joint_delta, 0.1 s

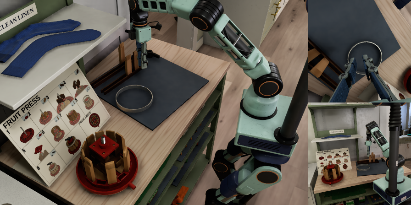R joints -12 41 -43 78 32 80 -76, 563 -97 182, -7 14 -99, -68 72 15, 20. Torso joints 385. Base. Camera 155 1094 1108, 21 -70 -68, -96 -28 0

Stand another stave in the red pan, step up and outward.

R550547518413495499423500 B500500500
